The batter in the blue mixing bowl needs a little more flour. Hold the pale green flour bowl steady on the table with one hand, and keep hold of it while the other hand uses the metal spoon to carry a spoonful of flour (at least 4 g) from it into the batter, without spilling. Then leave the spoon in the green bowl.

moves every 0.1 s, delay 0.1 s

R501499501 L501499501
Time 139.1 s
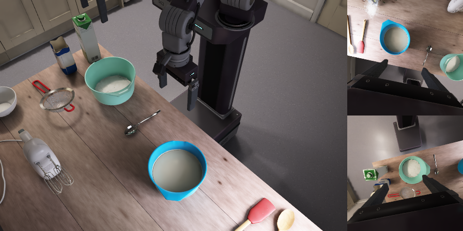C554 R430669487500600500568500427110e471585533 L504678397500600500432500573110e535593450

R501501501 L500501501
R500506501e500507500 L500506501e500507500
R500513501e500515500 L500513501e500515500
R501520501e500521500 L501519501e500520500
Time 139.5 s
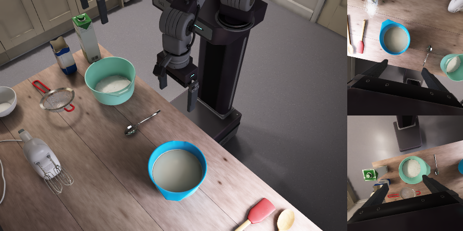C554 R430671487500600500568500427110e471586533 L504681397500600500432500573110e535594450

R501524501e499522499 L501524501e500522499
R501526501e499522499 L500525501e499522499
R500523501e499521500 L500522501e499521500
R500520501e500521500 L500520502e500520500
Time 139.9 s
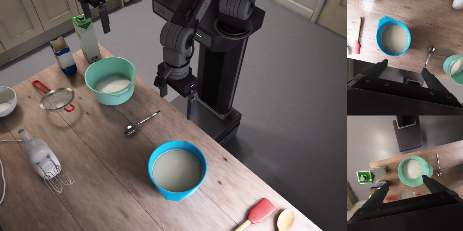C554 R430683487500600500568500427110e471597533 L504692397500600500432500573110e534605450

R500519501e500521500 L501519502e500521500
R501519501e500521500 L501519501e500521500
R501519501e500521500 L501519500e500521500
R500520501e500521500 L500520501e500521500
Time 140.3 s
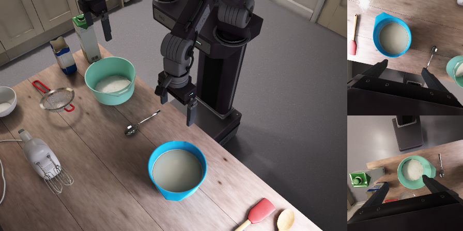C554 R430690487500600500568500427110e471604533 L504700397500600500432500573110e535612450

R500520501e500521500 L500520501e500521500
R500519501e500521500 L500519501e500521500
R501519501e500521500 L501520501e500521500
R501518501e500521500 L501518501e500521500
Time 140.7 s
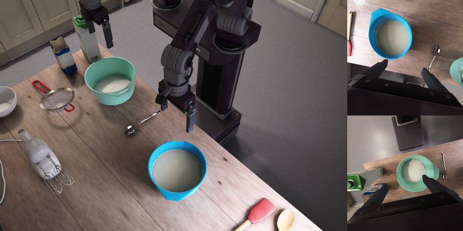C554 R430699487500600500568500427110e471613533 L504709397500600500432500573110e534621450

R501513501e501519501 L500512501e501519501
R500506501e500511501 L500505501e500511501
hold
hold
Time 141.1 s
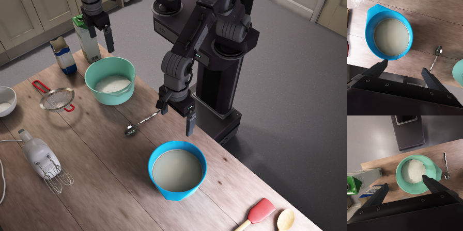C554 R430704487500600500568500427110e471620533 L504713397500600500432500573110e535628450

hold
hold
R499501499499504499496 L498502504499500502496
R497502497499509497487 L495504508498499503486
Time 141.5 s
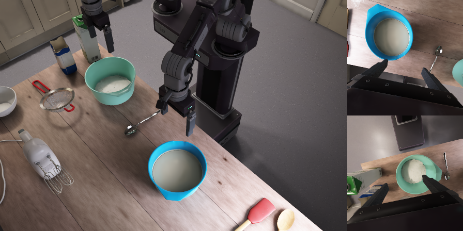C554 R430704486501600500567499426110e471620533 L503714398499600500432500573107e535628451

R494504495499515494500 L491506514497498505500
R491507492498521492487 L488510519496498508484
R489509489497527490500 L484513524495498510500
R488510488497531489486 L481516529493498511483
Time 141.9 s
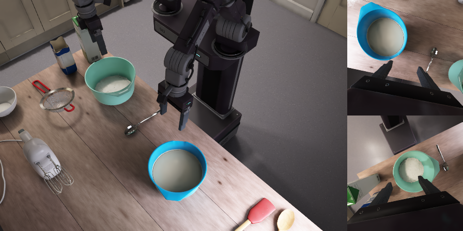C554 R427706483510599497546493412084e466623530 L499718403491599495430497571080e536624455

R487512486498533487500 L478518533492497512500
R486513485498535486487 L476520536491497513487
R486514484498535485500 L475522538489499512500
R486514484498534484491 L476523538488500511496
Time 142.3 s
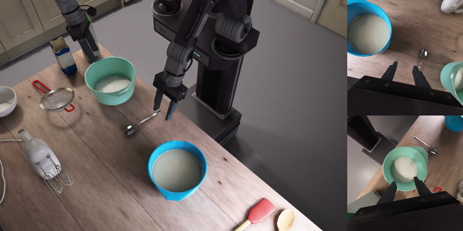C554 R421712477525596486496487401057e455632526 L489726417475595481428494569050e538619465

R486514485499534483500 L475523537489502510500
R486514484500534482497 L475524533490503508500
R487514484500532482500 L477526524492503505500
R488514486500530482500 L481527514493503503500
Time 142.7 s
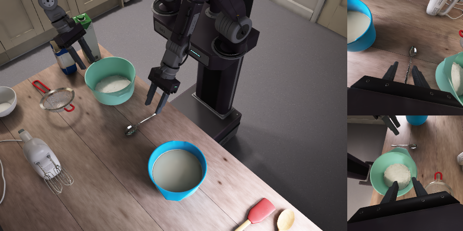C554 R415718470539587470447495416045e443645524 L479737431463587467430497572046e530620470

R490512488500526484500 L486525505496502502500
R492510490500522486500 L490522500498501502500
R495507492499516490500 L493517498499501501500
R497504495499511493500 L496512498
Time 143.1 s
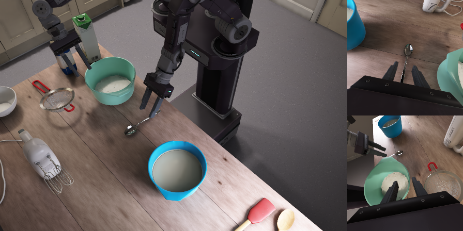C554 R411723465545577455420512442045e435657526 L473748432460584463432500573046e516630467

R499501498
R500500500500502499500
hold
L501500500
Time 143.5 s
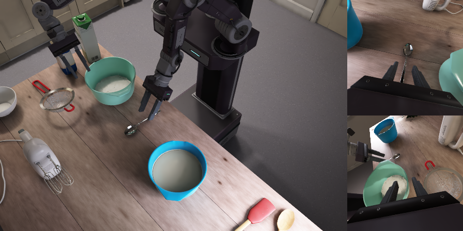C554 R410724464545576452417515446045e434658526 L472750432460584463432500573046e515631466

hold
hold
R502498500
R503498501 L502499500
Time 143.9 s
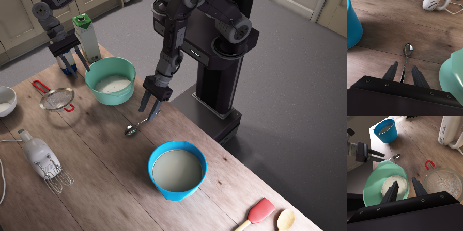C554 R410724464545576452417515446045e434658526 L472750432460584463432500573046e515631466

hold
hold
R501499500
hold
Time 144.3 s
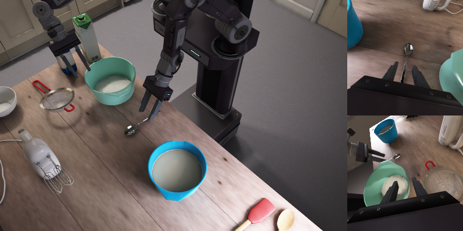C554 R410724464545576452417515446045e435657526 L473750432460584463432500573046e515631466

R502502499 L500501500500500500494
R503506497 L499505500
R505511494 L497510499500500500488
R507516492 L496515498
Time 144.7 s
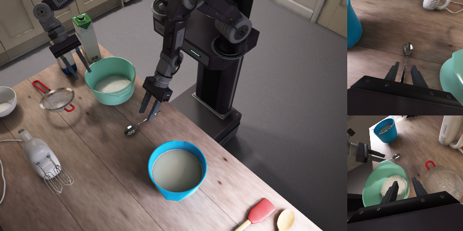C554 R411726463545576452417515446045e435658526 L472752432460584463432500573034e514632465

R509518490500500500494 L496516498
R509517490 L498515498
R509515492500500501489 L499511499500499501500
R508512493 L500507499
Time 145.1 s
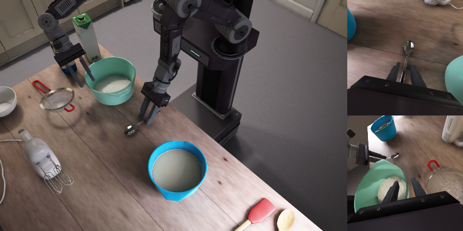C554 R415734459545576453417515446034e435661522 L470759431460584463432500573034e508639462

R507509494 L500504500500500500500
R504508494
R503505496
hold
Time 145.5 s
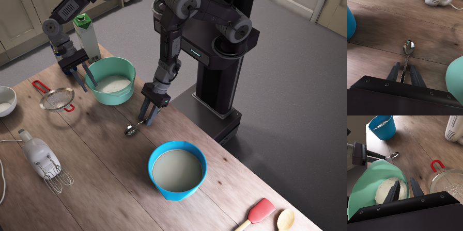C554 R417737457545576453417515446034e436662521 L470759431460584462431500573034e508639462

hold
R500499500
R500499500500500500466 L501505500500500500466
hold
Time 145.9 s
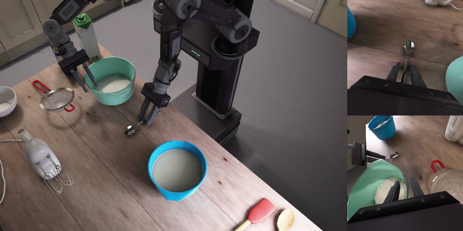C554 R417738456545576452417515446034e436662521 L470759431460584462431500573034e508639462

hold
L499500498500500500512
hold
L501500500
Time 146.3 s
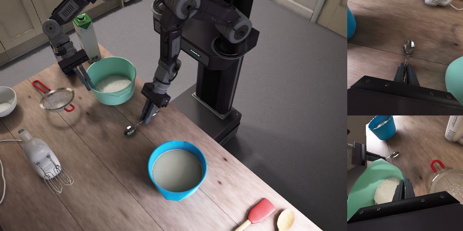C554 R417738456545576452417515446006e436662521 L470758431460584462431500573019e508639462

hold
hold
hold
L501501500500500500481
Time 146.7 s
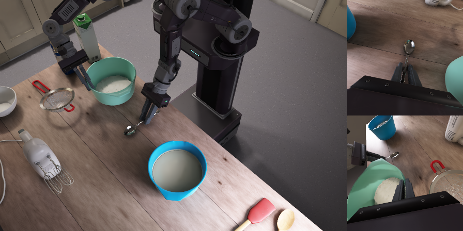C554 R417738456545576452417514446006e436662521 L470758431460584462431500573019e508639462

hold
hold
hold
hold
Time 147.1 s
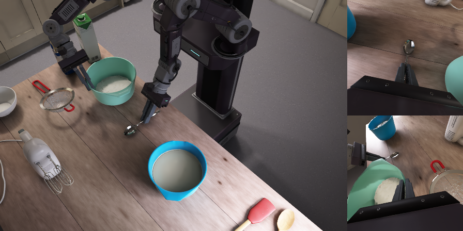C554 R417738456544576452417514446006e436661521 L470758431460584462431500573007e508639462

hold
L501499500
L501495500
L501487501501501500500
